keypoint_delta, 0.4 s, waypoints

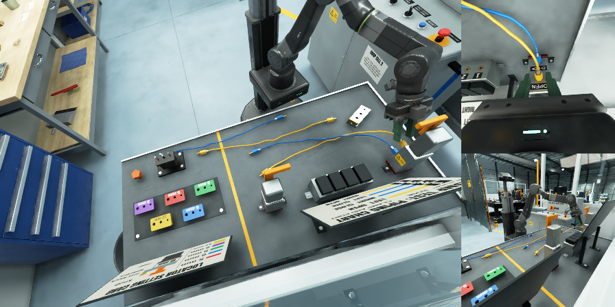R 456 679 362, 13 85 -50, 97 0 26, 31. Base. Camera 789, -15 88 45, 99 17 0

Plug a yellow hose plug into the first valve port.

R437467524474499507478499486 B500500500
